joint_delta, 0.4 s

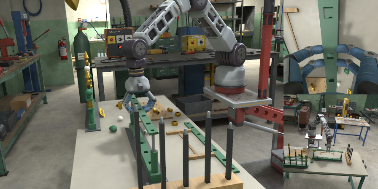R joints -29 44 81 2 56 28, 852 319 169, -3 2 -100, 100 -1 -3, 23, tips 18 -20 129, 18 18 129, -18 19 129, -18 -20 129. Torso joints 406. Base. Camera 1012 1269 505, -17 -95 -26, -98 19 -5

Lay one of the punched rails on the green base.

R500505497502504499485t501520487i500469478m501470479r500531479 B500500500
